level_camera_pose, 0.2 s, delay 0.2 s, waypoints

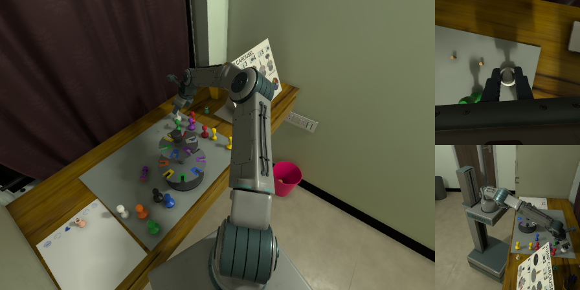R -201 627 776, -47 87 16, 34 1 94, 20. Base. Camera 696, 0 75 66, 100 0 0
R450657444453587516534501594020 B500500500

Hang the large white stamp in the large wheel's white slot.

R450642437450587499499501600015
